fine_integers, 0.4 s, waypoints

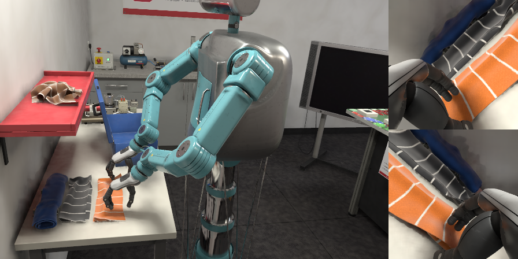R 409 -109 40, 5 0 -100, 100 -3 5, 46, tips 15 16 124, 21 77 126, 4 77 125. L 411 92 40, 5 0 -100, -100 2 -5, 46, tips 15 -16 124, 21 -77 125, 4 -77 125. Base. Camera 405 1156 768, -21 -90 -37, -98 20 6
40939,-10856,4031,22215,21660,529,4559,1504,1646,12448,2096,7704,12578,401,7707,12509,41102,9215,4046,-21677,22206,-568,4588,1511,-1645,12413,2104,-7720,12518,379,-7745,12541,0,0,0

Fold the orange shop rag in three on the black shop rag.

41337,-10738,1648,22159,21615,676,4569,1522,1590,12448,2093,7710,12575,405,7746,12504,41286,9184,1566,-21631,22156,-636,4615,1524,-1619,12414,2100,-7704,12515,382,-7752,12536,-4,0,0
